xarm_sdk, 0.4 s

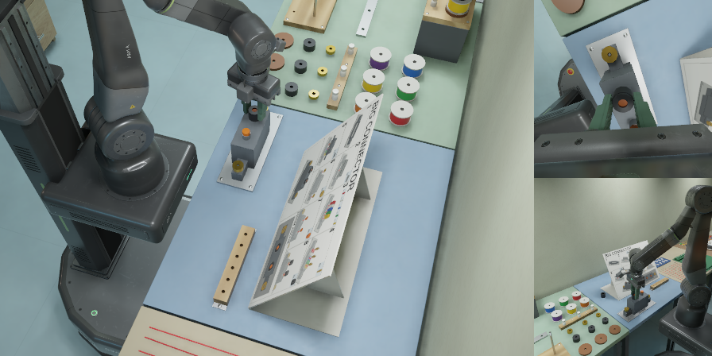R 305 175 109, 0 0 -100, 96 -28 0, 30. Base. Camera 604 -683 1188, -17 53 -83, 95 30 0
arm.set_servo_cartesian([305.0, 174.8, 108.7, -179.9, -0.1, 74.0])
arm.set_gripper_position(229)
base.move(0.0, 0.0, 0.0)

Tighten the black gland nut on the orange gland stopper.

arm.set_servo_cartesian([305.6, 175.7, 108.6, -179.9, 0.0, 22.9])
arm.set_gripper_position(0)
